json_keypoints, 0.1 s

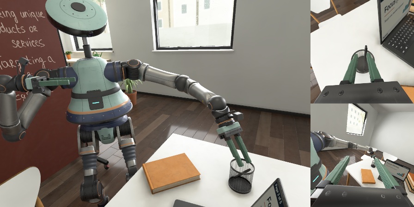R 335 -55 1169, 6 100 -7, 99 -5 12, 80. L 646 527 870, 64 13 -75, 21 -98 0, 27. Camera 1091 130 1331, -91 18 -38, 23 97 -7
{"right": {"points": [327.7, -174.8, 1176.9, 285.0, -52.9, 1162.3, 384.1, -57.6, 1174.8]}, "left": {"points": [569.3, 511.2, 960.2, 651.2, 504.5, 869.6, 641.5, 550.4, 869.6]}}

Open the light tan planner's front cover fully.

{"right": {"points": [327.5, -174.8, 1177.0, 284.7, -52.9, 1162.4, 383.8, -57.7, 1174.9]}, "left": {"points": [549.6, 505.6, 981.0, 631.8, 494.1, 890.2, 620.4, 547.2, 889.4]}}
